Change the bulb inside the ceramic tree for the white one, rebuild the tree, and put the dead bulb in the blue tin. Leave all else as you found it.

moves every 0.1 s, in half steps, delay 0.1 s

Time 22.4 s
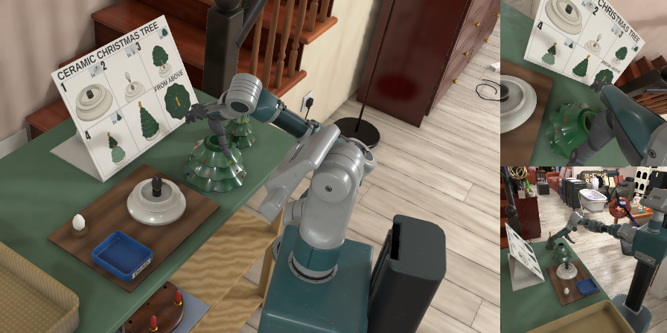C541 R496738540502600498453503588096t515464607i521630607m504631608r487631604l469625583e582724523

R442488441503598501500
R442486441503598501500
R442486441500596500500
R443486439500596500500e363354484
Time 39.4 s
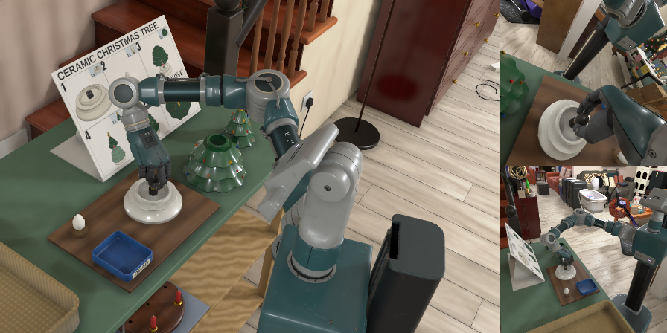C541 R470749515499600500562501421019t515525624i523558624m506561625r490543556l478542551e531692527

hold
R501498497
hold
hold
hold
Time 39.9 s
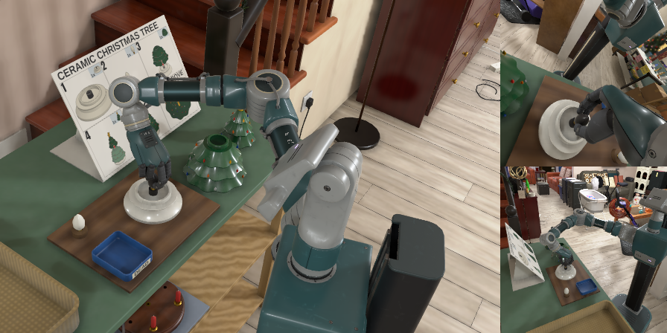C541 R470749515499600500562501421019t515526624i523558624m506561625r490543556l478542551e531692527

hold
R501498497
Rt499514497i500498500
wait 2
R502502495t500509498i500499499m500495498
R500504491500502500500t500502500m500499500
Rt500499500i500501500m500501500
R501502493499506498500i500502500m500502500
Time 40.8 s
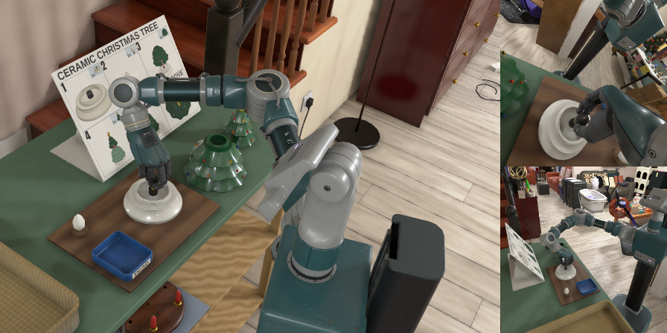C541 R470749515499600500561500421020t516524625i524558624m506561625r490543556l478542551e530692527

R500502496500526500500t499499499i500503500m500503500
R501500497500554500500t499499499i500503500m500503500
R502500499501584502500t499495499i500510501m500509500r500499502l500499501
R502498499501604502500t500494500i500511501m500509500r500497503l501498505e584520517
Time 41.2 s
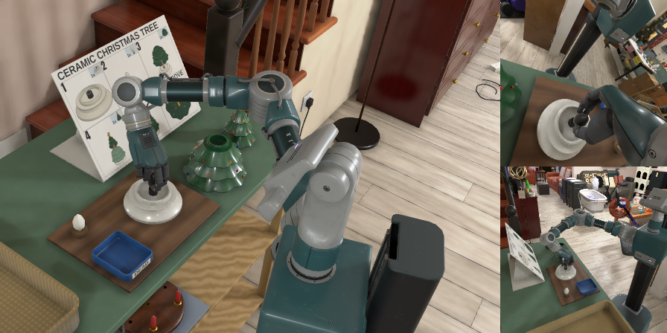C541 R470750514500600500540500408026t515522624i524561624m506565625r490543556l478542551e537694528

R502498499501614502500t500497500r500498506l500499503
R501498497501616502500t500502500r500499504l501498506
R502498499501616502500i500502500
R499496498501616502500r500501504
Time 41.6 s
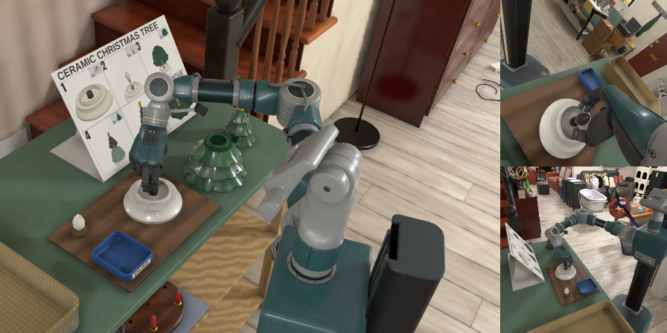C541 R470750514501600501464501407038t515519624i524572625m506573626r490540561l478540556e557701530

R499498498501614502500l500500502
R499498498502610504500r500500502
R500498500502604504500r500500502
R500496500502600504500r500499501
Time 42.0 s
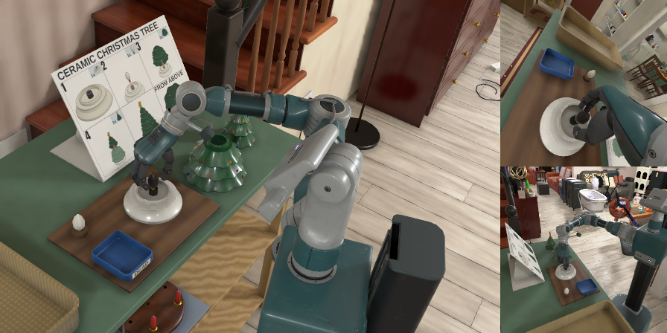C541 R469750514501600500413501451037t515521624i524573625m506573626r490541565l478539559e569707529

R499496498502598504500
R501498497501598502500
R501498497501598502500
R499498498501604502500
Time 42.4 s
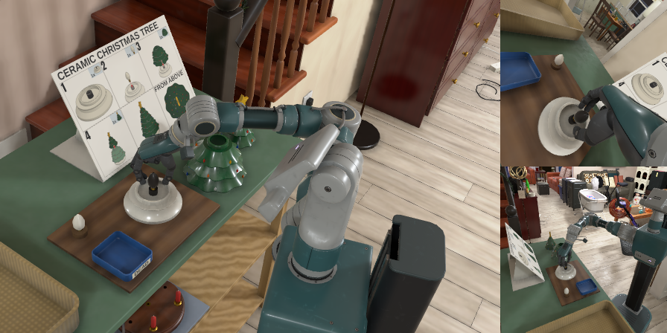C541 R470749515500600500403500525037t515521624i524573625m506573626r490540566l478539559e572708528

R496498497501608502500e428458513
R496498497501612502500e406442508
R498498496500616500500
R500498500502618499500
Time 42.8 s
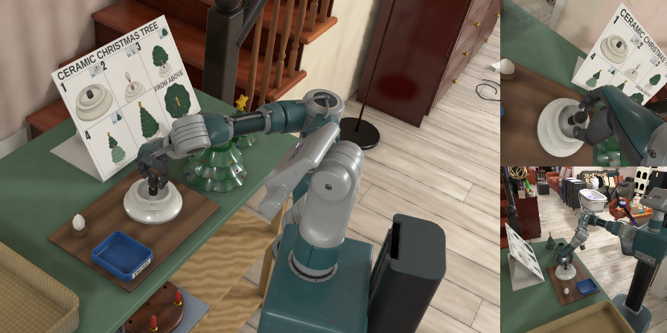C541 R469749514499600499446500584037t515521624i524573625m506573626r490540566l478539559e554698530

R501500497501618497500e385448487
R501500497501618497500
R503498496501618497500
R503498496499618498500e421478476
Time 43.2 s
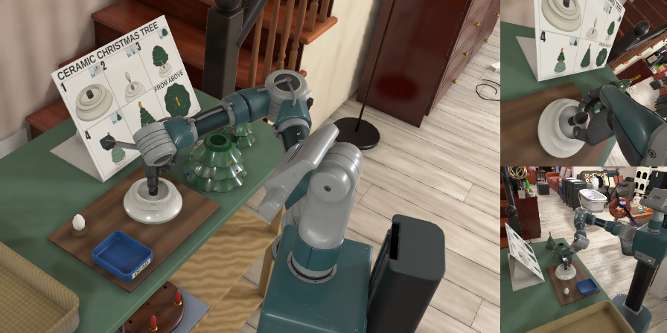C541 R469749515499600500514500599037t515521624i524573625m506573626r490540566l478539559e537691528

R503498496499614498500e436468473
R503496496499588498500e455468477
R502498495501558497500
R502500495500540500500e482462482
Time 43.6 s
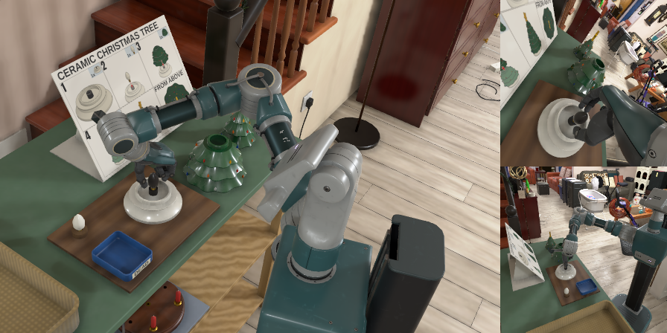C541 R469749515500600500580500559037t515521624i524573625m506573626r490540566l478539559e523685523

R501500497500528500500e486444476
hold
R502496499500504500500
hold
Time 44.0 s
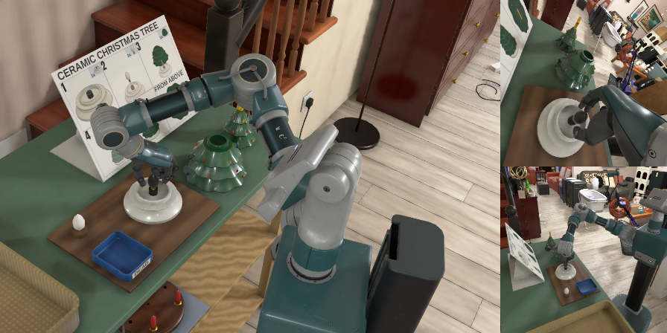C541 R469749514500600500589500546037t515521624i524573625m506573626r490540566l478539559e521678520

hold
R502500499t500502500i500498500m500497500
R503498501500502500500t500508500i500492500m500491500
R501498502t500511500i500489500m500489500
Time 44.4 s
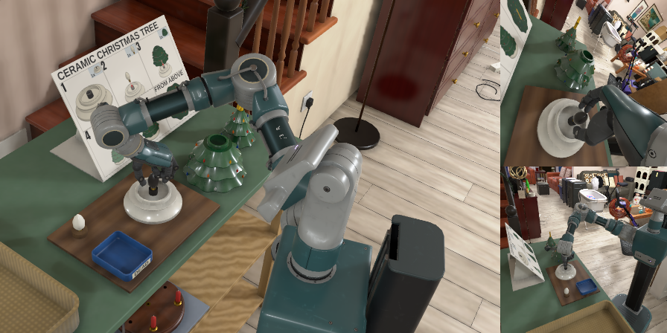C541 R469749515500600500589500545035t515522624i524572625m506572626r490540566l478539559e521678520

R501498502500500500500t500502500i500499500m500499499
Rt501506498i499499499m500499498r500500499l501500499
R502500499500496500500t502510497i499498499m500497498r500500497l501500497
R501500497500476500500t502513497i499495499m500495499
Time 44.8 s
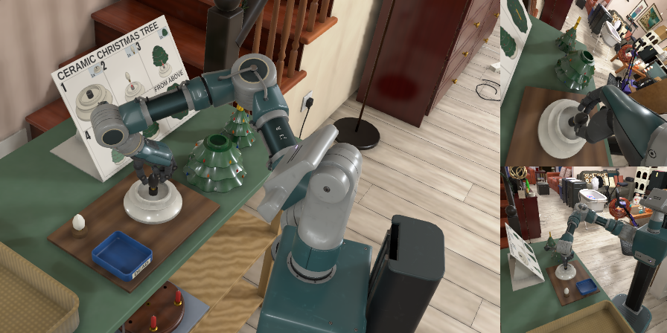C541 R469749515500600500589500545024t514527624i524566625m506566624r490540565l479539559e521678520

R502498499500448500500t502513497i500495499m500495499r500500497e518494505
R504498498500416500500t501512497m500494498r500500497l501500498
R504498500502392499500t500512497i500496499l501501498
R504498498502378499500t500513497i499496499r500500497l500501498
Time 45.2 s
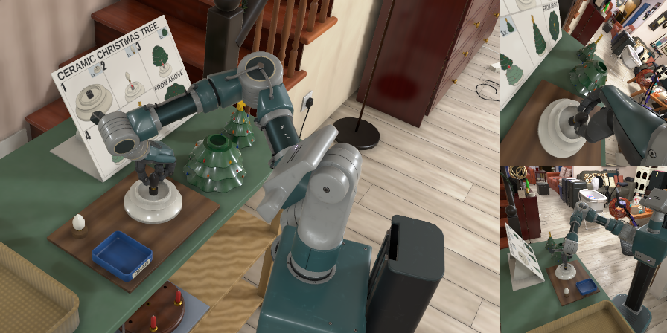C541 R469749515500600500555500584020t516528624i524563625m506564624r490540561l479539555e528678522

R502498499500374500500r500500497l500500498e598560541
R501498497499374498500l500500498e616596546
R504498498500376500500r500501498l500501498
R504498500502378499500
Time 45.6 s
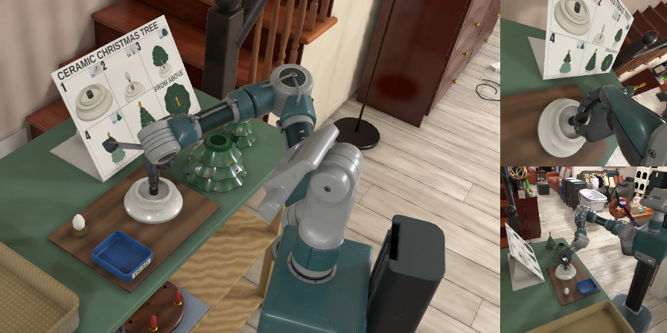C541 R469749515501600499482501598020t516529624i523563625m506564624r490540558l479540553e542688528

R504498500503380501500
R502498499500386500500t499512497r499501499l500501499
R502500499500392500500
R502500499500396500500
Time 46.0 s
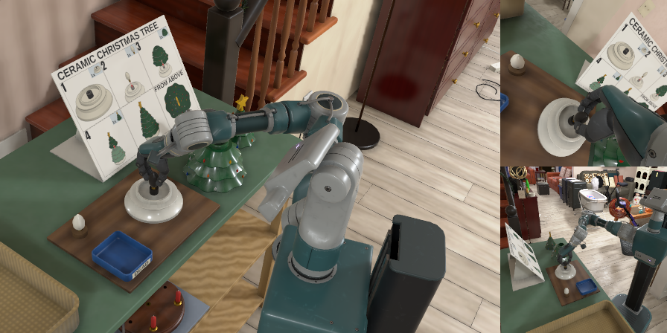C541 R469749515501600500412501547020t516529624i523564625m506564624r490541557l478542552e568707529

R504500498498398501500t498512496r500501499
R502500499498400501500
R502500499498400501500
R501500497497400499500
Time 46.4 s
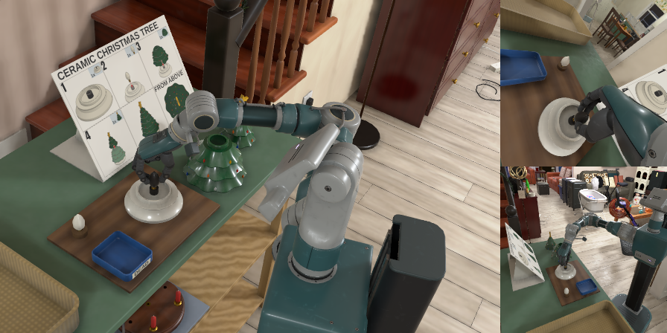C541 R469749515501600501401501488020t515529624i523564625m506565624r490542556l478542551e573710528

R501500497497396499500
R503500496497392499500
R502500495499386498500
R502500495499380498500
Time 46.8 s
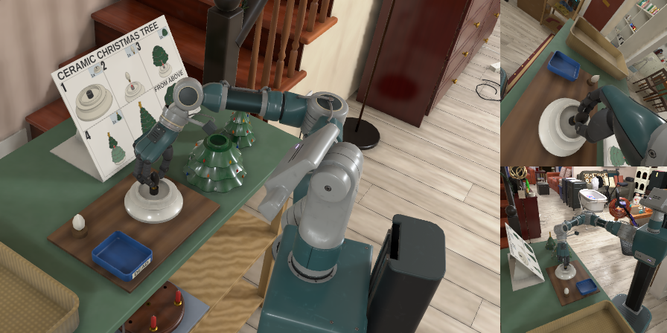C541 R470748515500600501442501419020t514529624i523563625m506565624r490542556l478542551e561702530

R501500493499376498500e390452498
R503500492498374496500
R503498492498382496500e390464485
R503498492498400496500t502514497i500498500m500495499r500501500
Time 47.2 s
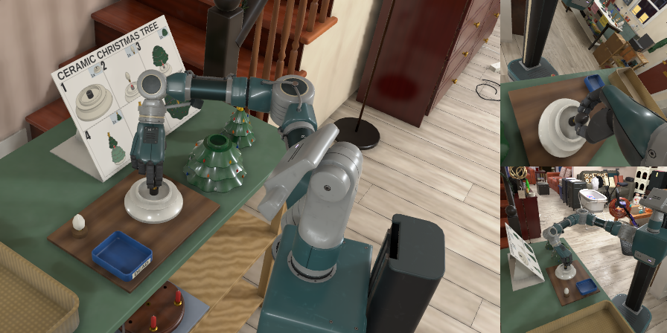C541 R470748515499600501513501401020t514528624i523562624m506564624r490542556l478542551e545696530

R503498496499422498500
R503500496501444497500
R503500496501466497500
R503500496502484499500
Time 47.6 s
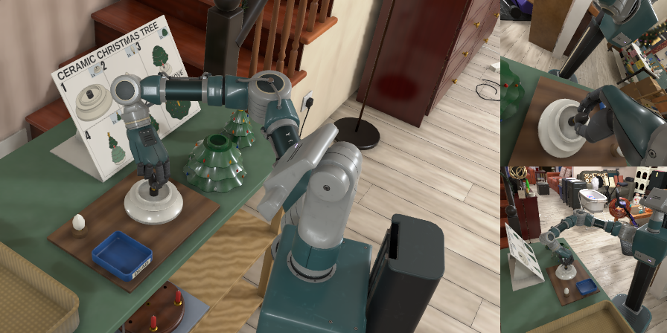C541 R470748515500600500560500420020t515528624i523562625m506564625r490543556l478542551e531692527

hold
hold
R501498497500500500500
hold
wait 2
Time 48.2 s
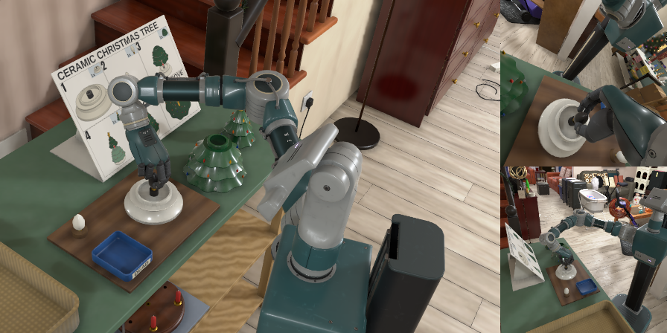C541 R470748515499600500562500422020t515529624i523563625m506564625r490543556l478542551e530692527

R503500496t500512497
R503500496502502499500t500506498i500498499m500497499
R505500496t501500500i500501500m500501500
Rt500499500
R503500496500508500500t500499500i500502500m500502500
R501500497500528500500t500499500i500503500m500503500
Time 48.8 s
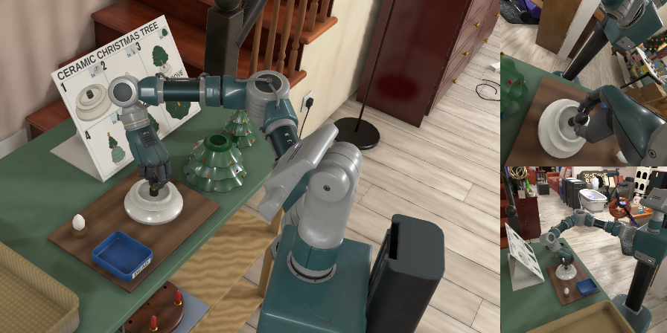C541 R470748514500600500561500421023t515526624i524563625m506565625r490543556l478542551e530692527

R501500497500554500500t500498500i500504500m500504500
R502500499500586500500t500495500i500507501m500506501r500498504l500500502
R502498499501612502500r500499504l501498505e593520517
R500498500501624502500t500497500i500504500r500497505l500499503
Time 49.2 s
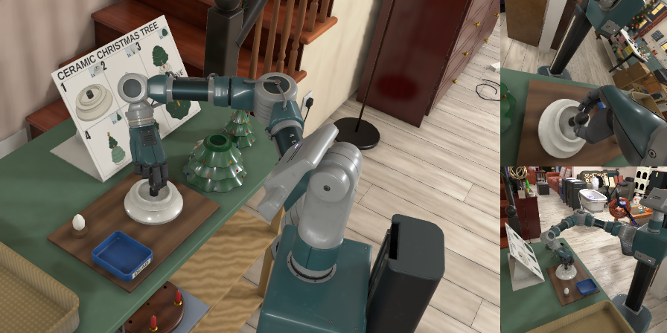C541 R470749514500600500531500405030t515524624i524568625m506569625r490542557l478542552e537695529

R499498498502628504500i500502500m500502500r500499506l501497504
R500498500502626504500l500498503
R500496500500624504500
R499496498500616504500r500500502l500500502
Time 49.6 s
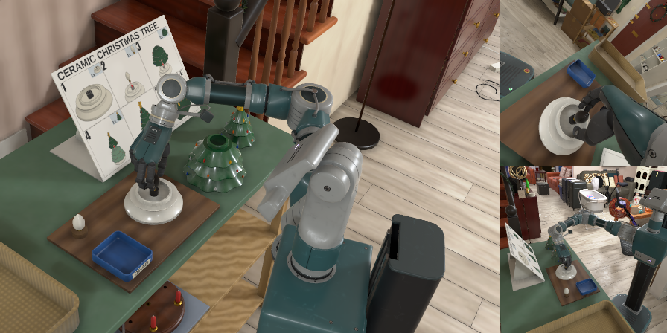C541 R470749515501600501439501421037t515521624i524572626m506573626r490540565l479538557e564704530

R499498498502608504500
R499498498501602502500
R499498498501600502500
R499498498502600504500
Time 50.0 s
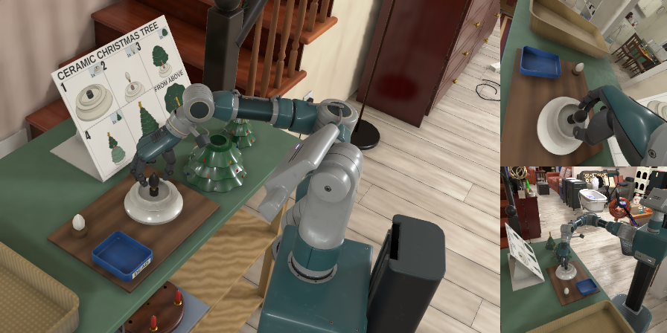C541 R469749515501600500403501475037t515521624i524572626m506573626r490540566l478539559e572708528

R499498498502600504500l500500501
R499498498501600502500
R497498499500604500500
R497498499500612500500
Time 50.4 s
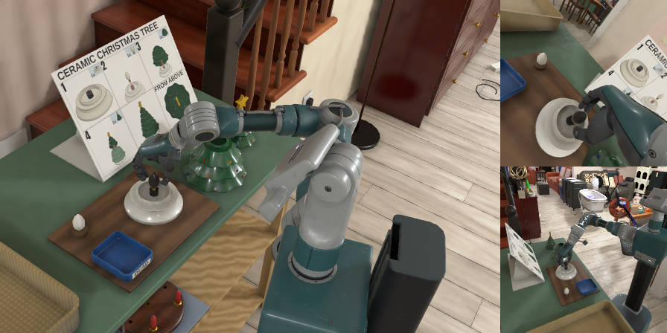C541 R469748515500600500409500542037t515521624i524572626m506573626r490540566l478539560e570707529

R499498498503620501500e392438506
R499498498502626499500
R500496500502628499500
R501502497499628498500e381456480
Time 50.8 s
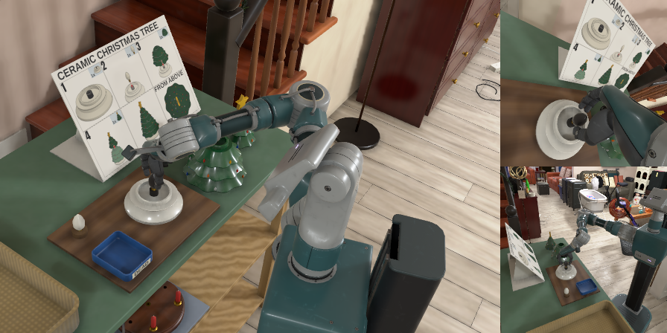C541 R469748515499600499468500595037t515521624i524572626m506573626r490540566l478539560e551697530

R501500497501628497500e395464476
R503498496501628497500e410462471
R503498496501620497500e430462472
R503496496501598497500e454472478
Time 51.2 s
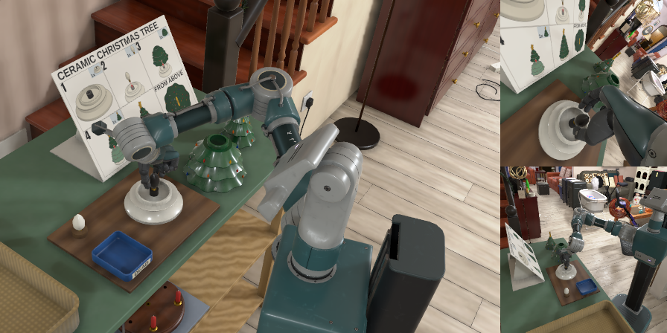C541 R469749515499600500553501585037t515521624i524572626m506573626r490540566l478539560e529689526

R501496497499568498500e471484485
R501498497500536500500
hold
R503498496
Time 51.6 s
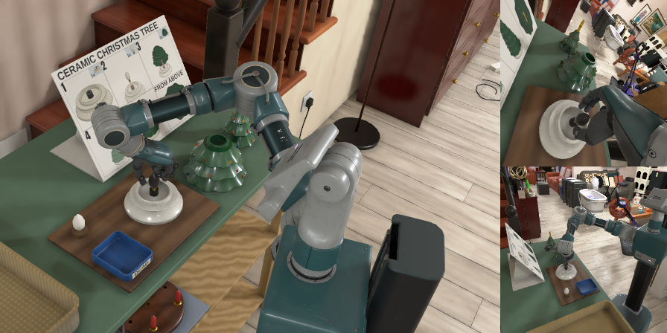C541 R469748516500600501588500547037t515521624i524572626m506573626r490540566l478539560e522685522

hold
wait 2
Rt500504500i500495500m500496500
R503498496500502500500t500510500i500490500m500490500
R503498496500500500500t500502500i500498500m500498500
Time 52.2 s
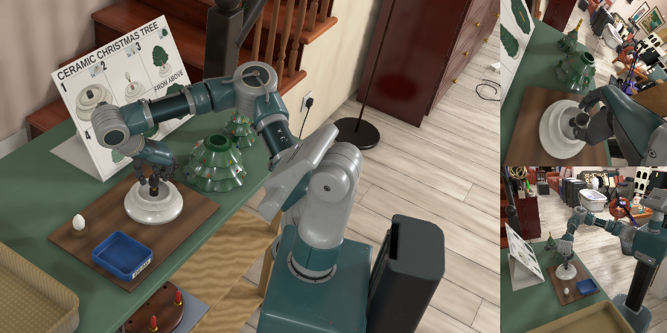C541 R469748515500600500588500547036t515521624i524571626m506572626r490540566l478539560e522685522

R503500496t501507499i500497499m500496499r500500499l501501499
R503500496t500499500i500496500m500496500r499500500l501500500
R503498496500498500500t500503499i500496499m500497499r500500499e502494499
R503498496500476500500t501508498i499496499m500496499r500500498l500500498e509488500
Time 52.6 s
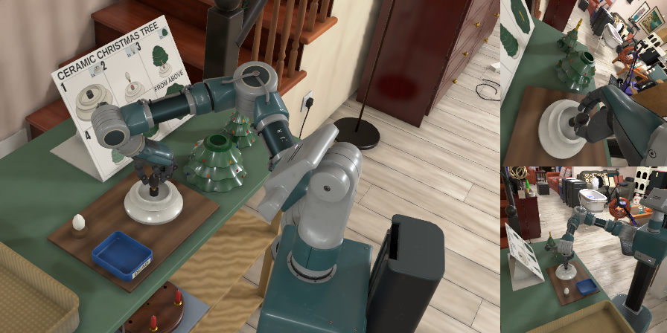C541 R469748515500600500588500547023t515526624i524564625m506565626r490540566l479539559e522684522

R501498497500448500500t501513497i499496499m500496498r500500497l501500497
R502498499500416500500i499496499r500500497
R502498499500392500500t500512497m500495498r500500497l501501497
R504498498502380499500t500512497i500496499r500500497e579512526
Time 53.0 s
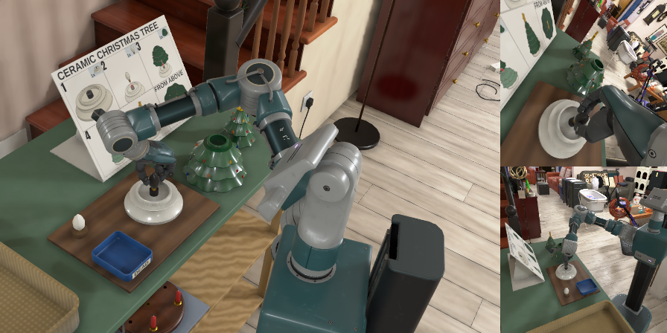C541 R469748515500600500569500573020t516528624i523562625m506564625r490540563l479539557e526683523

R504496500502376499500r500500497l500500498
R502498499501376497500r500500497l500500498
R502498499499376498500t499512497l500500498e624584526
R501498497500378500500t499514497i499495499m500493498r500501497l500501498
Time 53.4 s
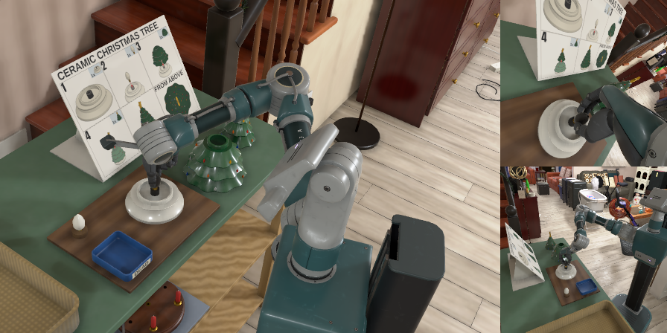C541 R469748515501600499481501598020t516528624i524561625m506564625r490540559l479540554e549692530

R503498501501382502500
R503498501503386501500
R503498501500392500500t499514496i499495498r500501499l500501499
R503500501500396500500
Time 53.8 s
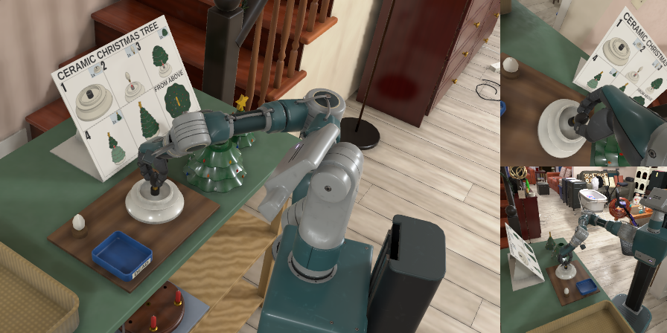C541 R469748514501600500421501561019t516528625i524561625m507564625r490541557l479540552e565704530

R501500502498400501500
R501500502498400501500r499501499l500501499
R501500502498400501500
R501500502498400501500
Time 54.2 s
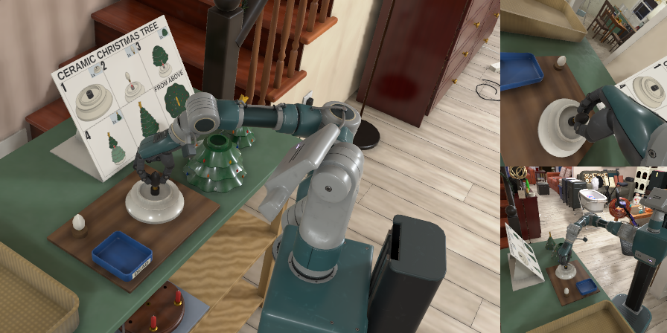C541 R470748514501600500400501496019t516528624i523561625m507564625r490542556l478541551e573709528

R500500500498398501500
R500500500499394498500
R499500498499388498500
R499498498499380498500e400446505
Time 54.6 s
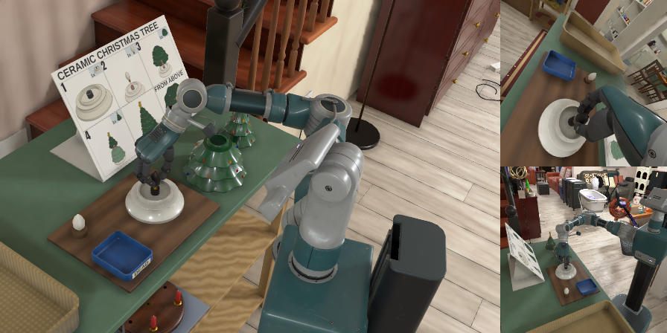C541 R470748514501600501433501425019t516529624i523561625m507564625r490542556l478542551e561703530

R498498496497376499500
R498498496497376499500
R499500494497382499500
R499498494499398498500
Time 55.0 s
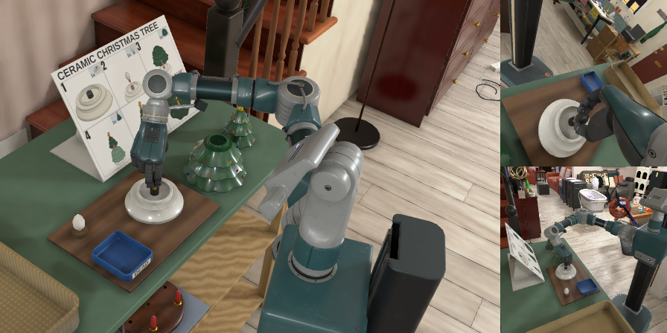C541 R470748515499600500511500401019t516528624i523561625m507564625r490542556l478542551e540694529

R499498494501422497500e435486485
R502496495501446497500
R503494496499466498500
R503492496499482498500
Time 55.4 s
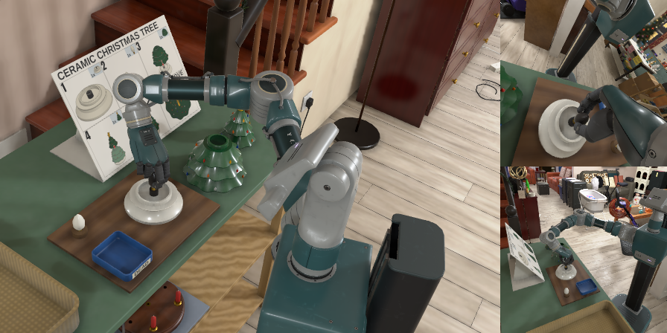C541 R470748514500600500557500418019t515528624i523561625m507564625r490542556l478542551e531692527

R501490497
hold
hold
hold
